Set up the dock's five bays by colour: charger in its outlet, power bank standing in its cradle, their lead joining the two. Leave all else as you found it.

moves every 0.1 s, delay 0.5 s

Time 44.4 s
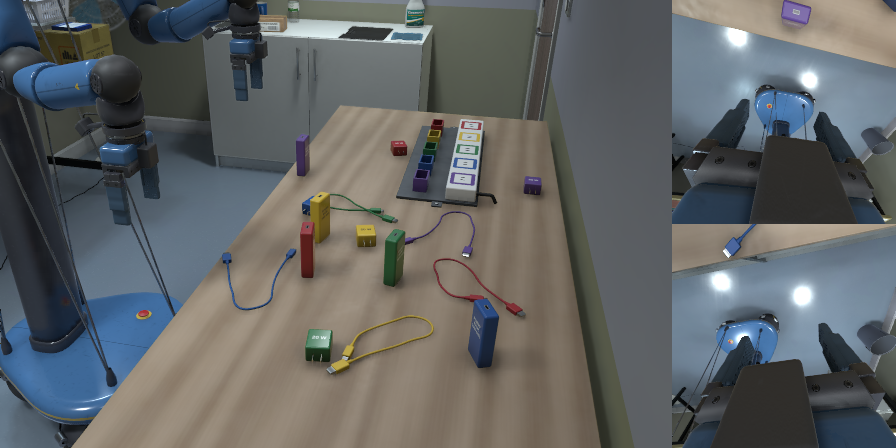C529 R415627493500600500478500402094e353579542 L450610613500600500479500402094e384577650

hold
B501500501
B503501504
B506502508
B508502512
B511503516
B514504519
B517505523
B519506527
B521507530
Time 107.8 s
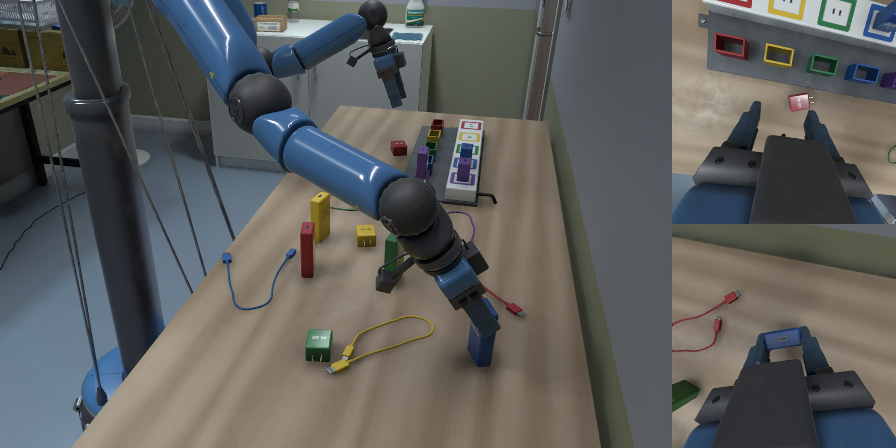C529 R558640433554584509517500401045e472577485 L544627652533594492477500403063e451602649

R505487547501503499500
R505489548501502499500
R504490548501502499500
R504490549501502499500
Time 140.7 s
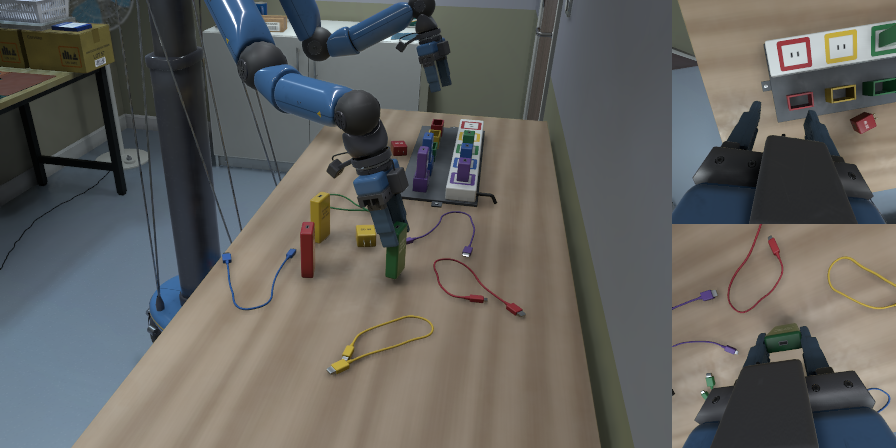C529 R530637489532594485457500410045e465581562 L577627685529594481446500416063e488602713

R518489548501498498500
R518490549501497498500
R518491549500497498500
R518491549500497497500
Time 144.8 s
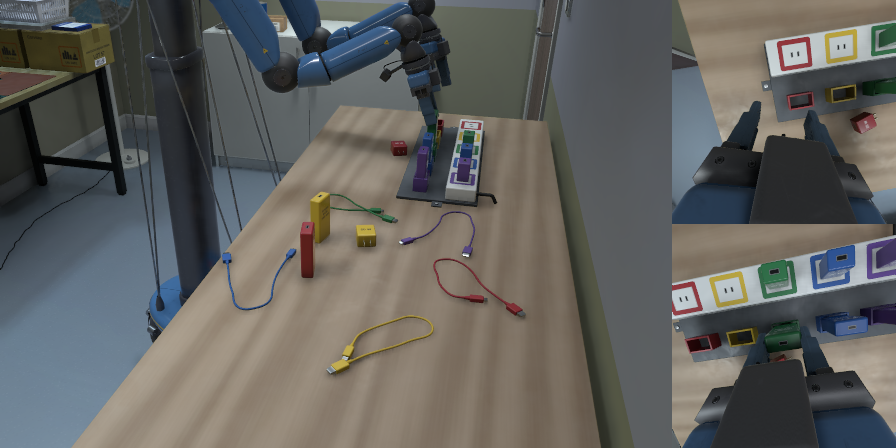C529 R564633629533594492477500403045e468600623 L577627686529594481446500416063e488602713

R499498500500500499500
hold
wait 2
R500504500
R500509500
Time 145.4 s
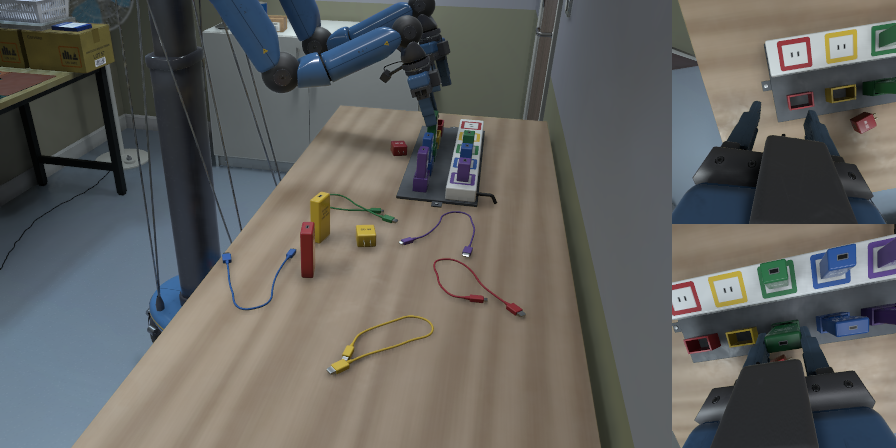C529 R564632629534594492477500403045e468600623 L577627686529594481446500416063e488602713

R500513500
R500514500
R500511500
R499506500
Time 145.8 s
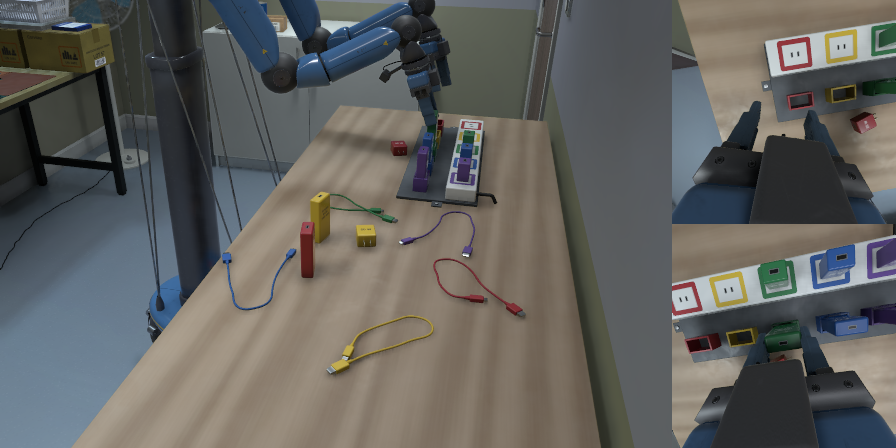C529 R564633629534594492477500403045e468600623 L577627686529594481446500416063e488602713

hold
R500500500
R500500500
hold
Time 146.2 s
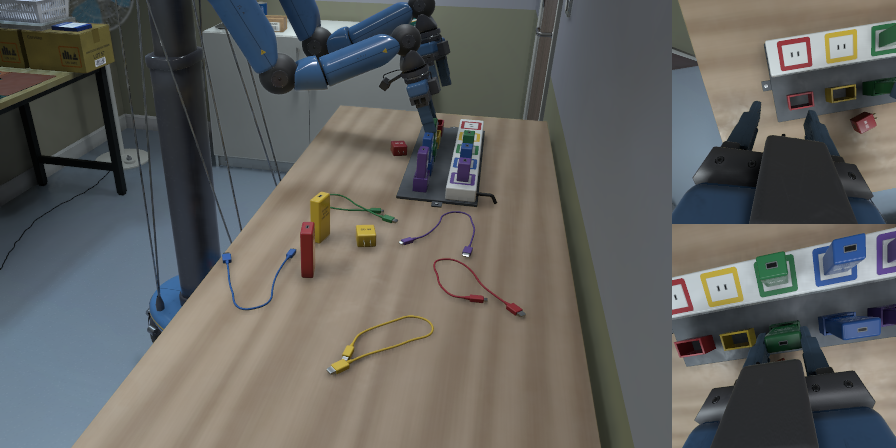C529 R564639629534594492477500403045e466601623 L577627686529594481446500416063e488602713

hold
hold
R500500500500500500518
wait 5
R499497500
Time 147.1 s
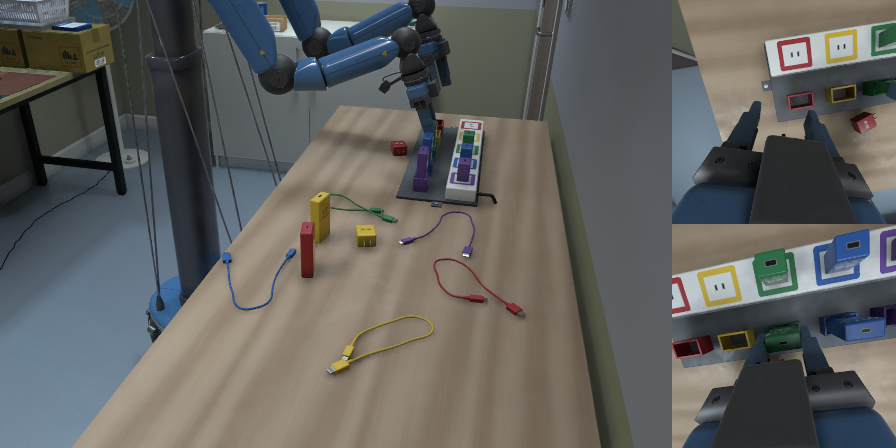C529 R564639629534594492477500403045e466601623 L577627686529594481446500416063e488602713

R499493500
R499487500
R499479500500499501500
R497476497499497502500
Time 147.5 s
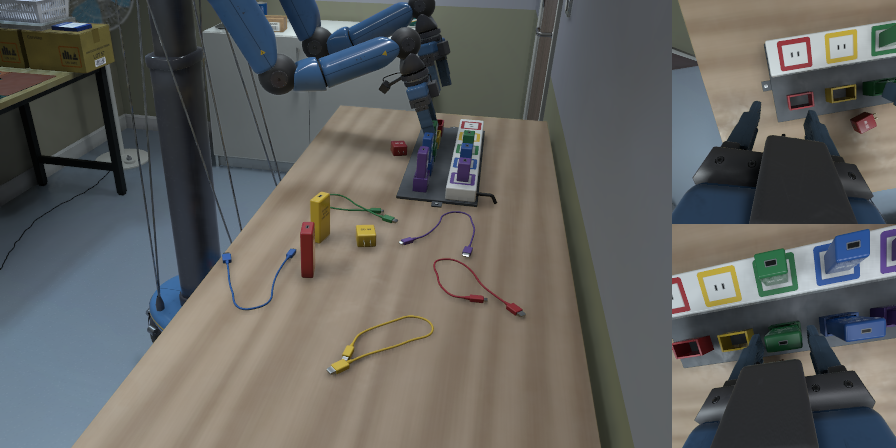C529 R564639629534594492477500403063e466601623 L577627686529594481446500416063e488602713

R495476494497495503500
R493481489495492505500
R491488483493489508500
R488494476492487509500
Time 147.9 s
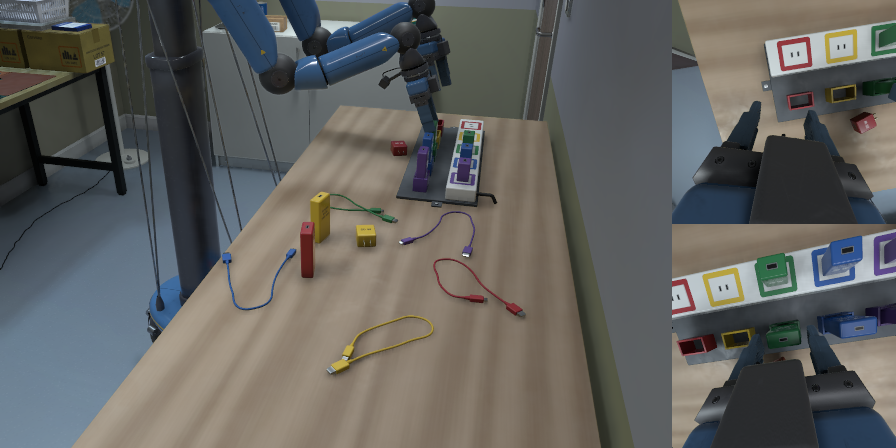C529 R563635629534594492477500403063e467601623 L577627686529594481446500416063e488602713

R487498472492487509500
R486501469492486509500
R485502467491486509500
R483504465491486510500
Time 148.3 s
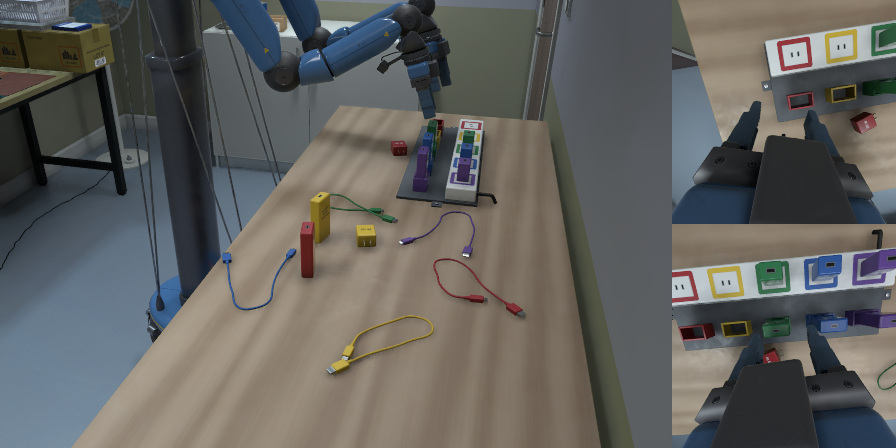C529 R561626625529595490488493401063e469599622 L577627686529594481446500416063e488602713

R483505463491486510500
R483505462492486510500
R483505462492487509500
R483506461491486509500
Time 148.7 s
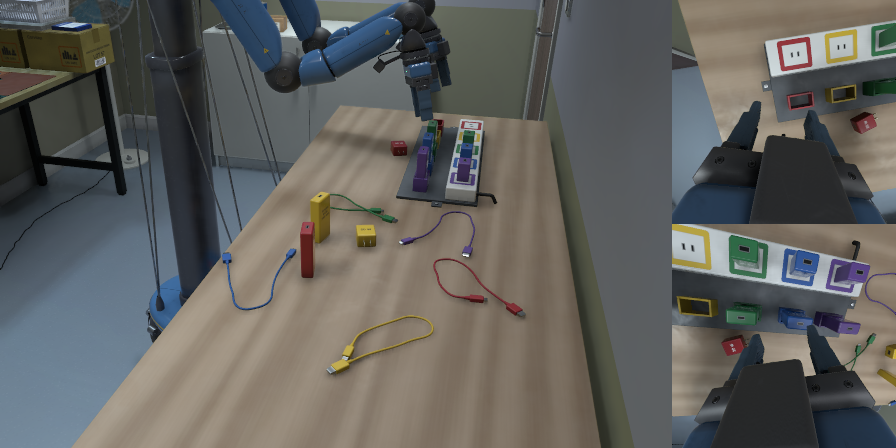C529 R554626610517597482513479403063e470599618 L577627686529594481446500416063e488602713

R483507460491486510500
R483506460491486510500
R483506460492486510500
R483506461492486510500
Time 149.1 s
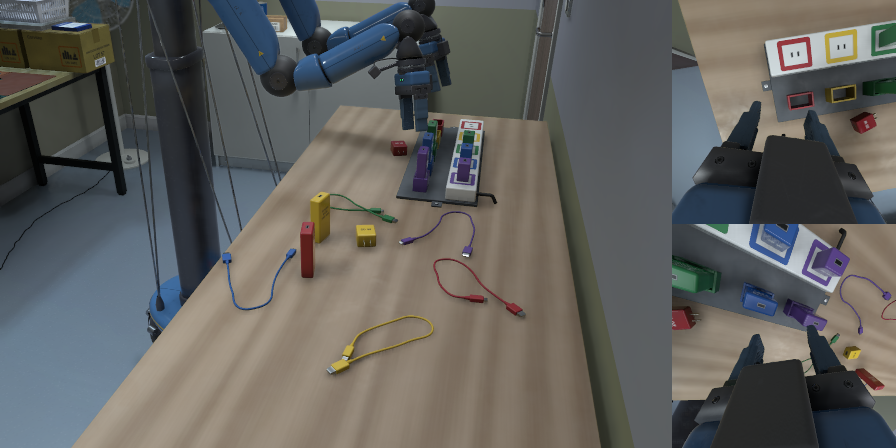C529 R547628593508596472537471412063e467600614 L577627686529594481446500416063e488602713

R482507461491486509500
R483507461491486509500
R483506461492486510500
R484506461492486510500
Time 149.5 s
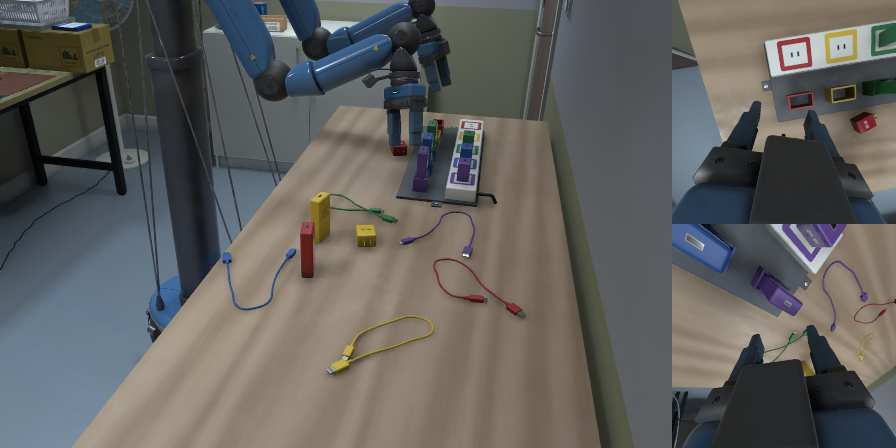C529 R540631578502592462557468425063e465602612 L577627686529594481446500416063e488602713

R484507462491486510500
R484507463491486510500
R485506464492486510500
R486507465492486509500
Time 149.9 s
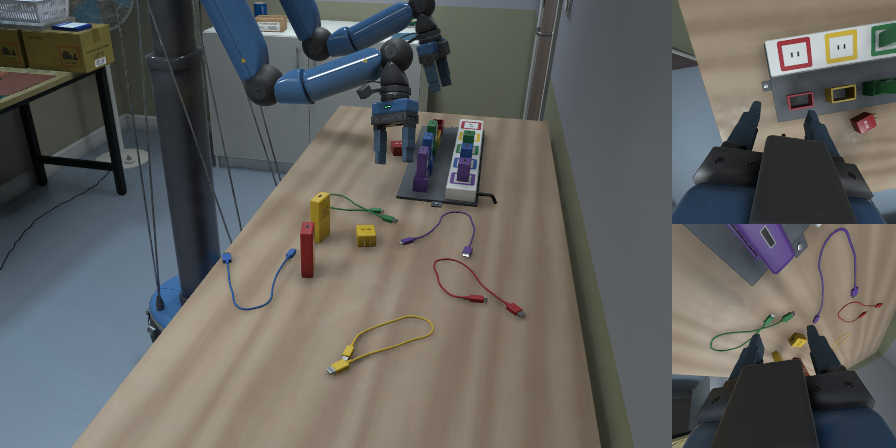C529 R532634558498586450578470445063e459604608 L577627686529594481446500416063e488602713

R487508467492486509500
R488509470492486510500
R489510473492486510500
R491509477492487509500
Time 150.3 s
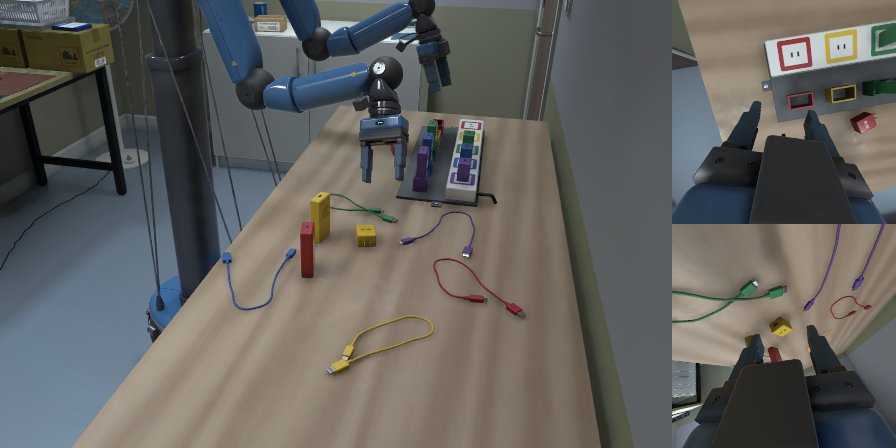C529 R525637541497579439592478467063e453606606 L577627686529594481446500416063e488602713

R493510482493489508500
R495508487495491506500
R497505493497494504500
R498502497498497502500
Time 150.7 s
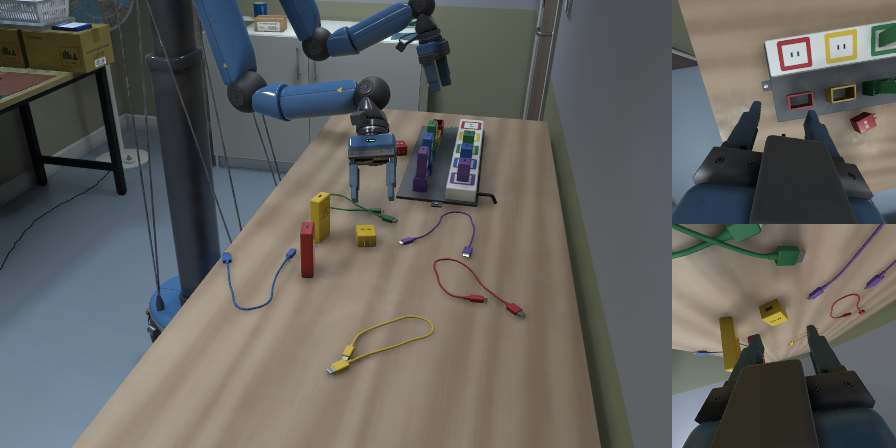C529 R520641527500571429599490490063e449607605 L577627686529594481446500416063e488602713

R499501499
hold
hold
R501505500
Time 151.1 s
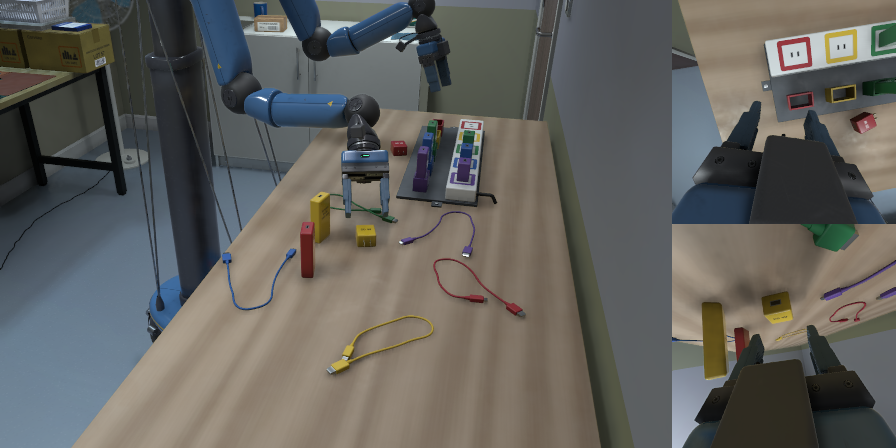C529 R517645521503565424600499504063e446608605 L577627686529594481446500416063e488602713

R501512500
R500519500
R500522500
R500517500
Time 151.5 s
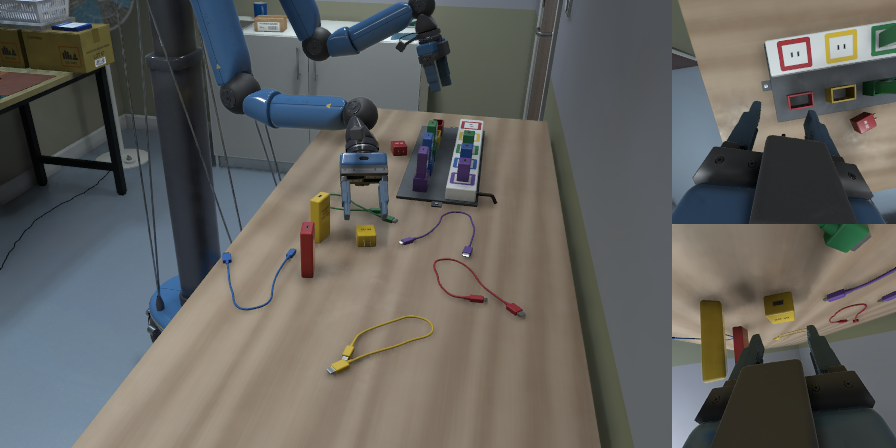C529 R517645521504564424600500505063e445608605 L577627686529594481446500416063e488602713

R500510501
R500505501
hold
hold
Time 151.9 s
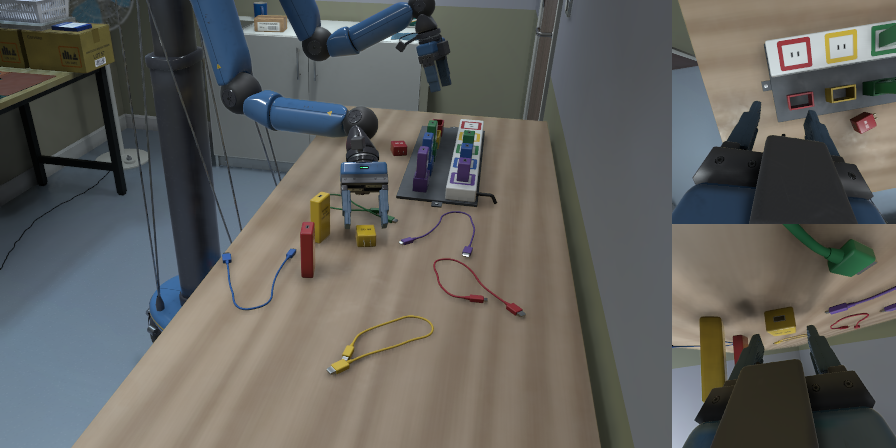C529 R517652521504564424600500505063e446608605 L577627686529594481446500416063e488602713

R500499500500499500460
R500499500500499500460
R499500500500500500460
R499500500
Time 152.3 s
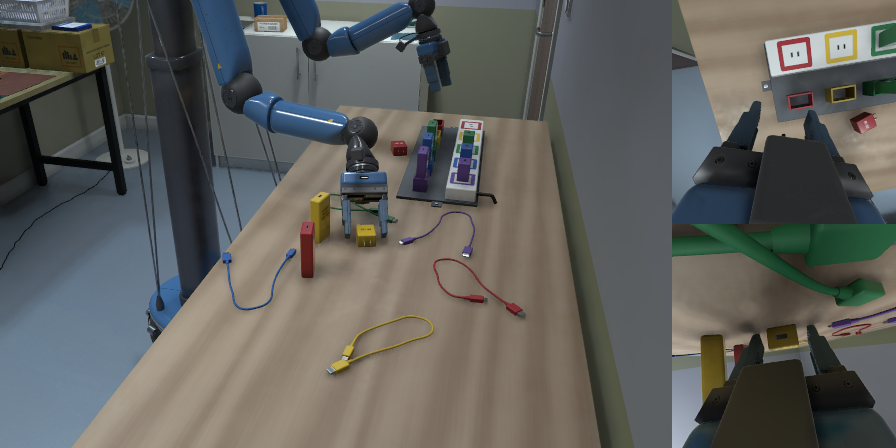C529 R518656521504564424600500505063e446608605 L577627686529594481446500416063e488602713

R500500500500500500460
R500499500500500500460
R500499500500500500490
R500500500500500500490
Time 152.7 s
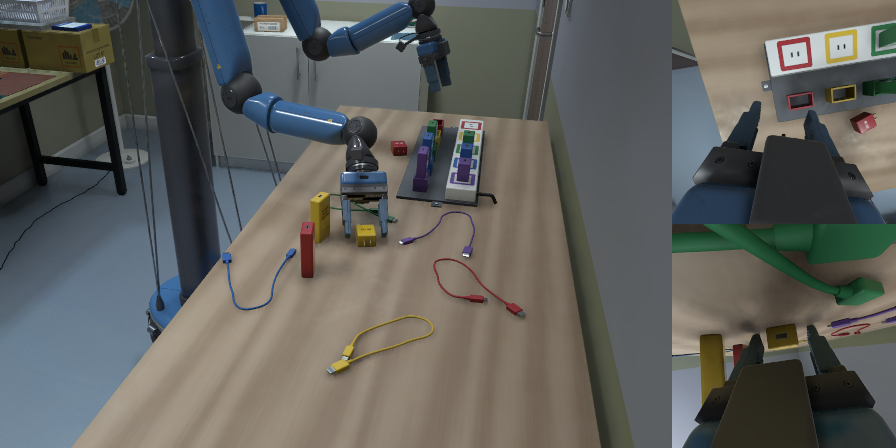C529 R518656521505564424600500506058e446608605 L577627686529594481446500416063e488602713

R500500500500500500490
hold
hold
hold
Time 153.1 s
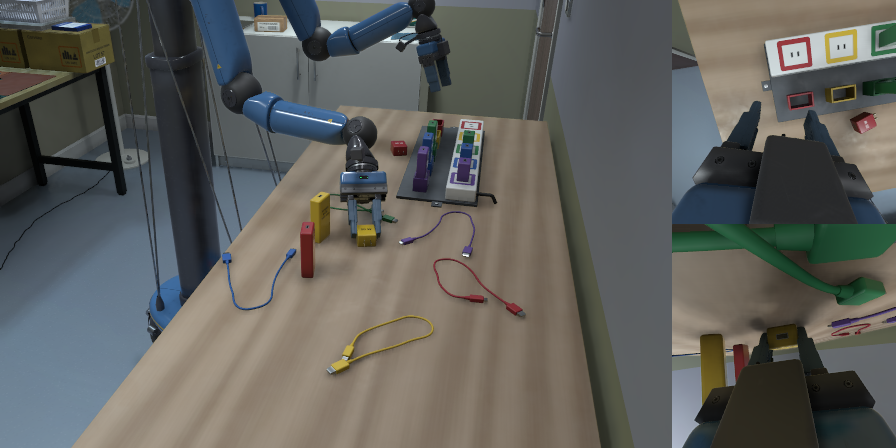C529 R517656521504564424600500506037e446608605 L577627686529594481446500416063e488602713

hold
R500497500
R500494501500501499500
R502490503501502497500
R505486506503504496500
R509483511505507493500
R514481515507509491500
R518481519508510489500
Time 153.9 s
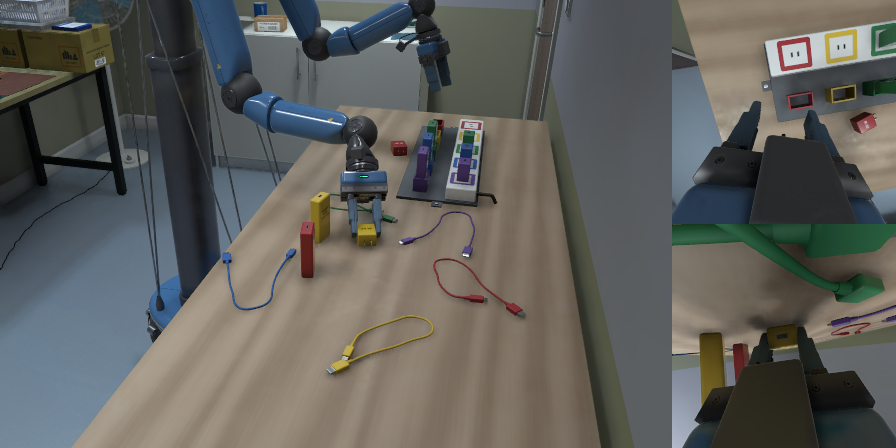C529 R518655521504564424600500506037e446608605 L577627686529594481446500416063e488602713

R521481523508511488500
R523482526508511488500
R525481528508511489500
R527482531508511489500
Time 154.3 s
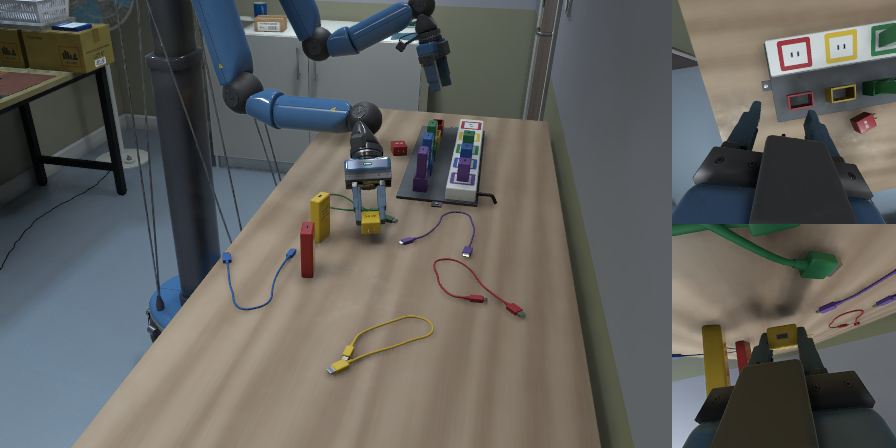C529 R522648525504569428599489495037e448607605 L577627686529594481446500416063e488602713

R528483532509510488500
R528483534509510488500
R528483535509510488500
R528484536509510488500
